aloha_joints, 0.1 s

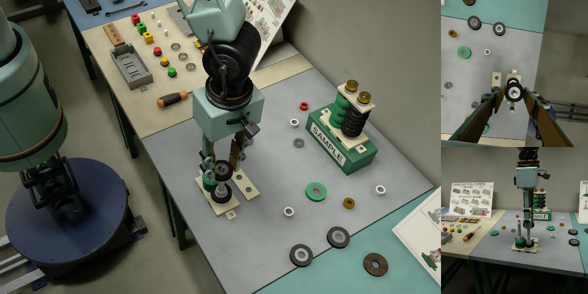R joints 53 41 116 -6 25 -138, 427 -551 167, -5 0 -100, -100 0 5, 53. Torso joints 227. Camera 159 -1014 970, 29 52 -81, 87 -49 0
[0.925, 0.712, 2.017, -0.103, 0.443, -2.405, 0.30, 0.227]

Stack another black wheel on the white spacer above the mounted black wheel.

[0.947, 0.740, 2.045, -0.008, 0.356, -2.513, 0.26, 0.227]
